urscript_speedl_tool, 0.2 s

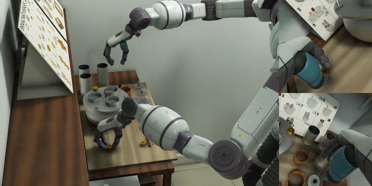R -108 969 1903, 1 100 0, -100 1 6, 32, tips 21 31 153, 34 84 155, 9 84 154. L -124 1141 1443, 0 100 0, 99 0 -15, 16, tips 22 -38 153, 34 -74 155, 9 -76 154. Base. Camera 1174, 0 52 85, 100 -1 0

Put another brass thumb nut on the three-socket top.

speedl(in_tool([0.000, 0.000, 0.000, 0.00, 0.00, 0.00]), a=5) # right
rq_move(186) # right
set_thumb([0.000, 0.000, 0.000]) # right
set_index([0.000, 0.000, 0.000]) # right
set_middle([0.000, 0.000, 0.000]) # right
speedl(in_tool([0.001, 0.001, -0.020, 0.00, 0.00, 0.00]), a=5) # left
rq_move(252) # left
set_thumb([0.000, 0.000, 0.000]) # left
set_index([-0.001, 0.009, 0.003]) # left
set_middle([0.000, 0.006, 0.003]) # left
set_base([0.000, 0.000, 0.00])
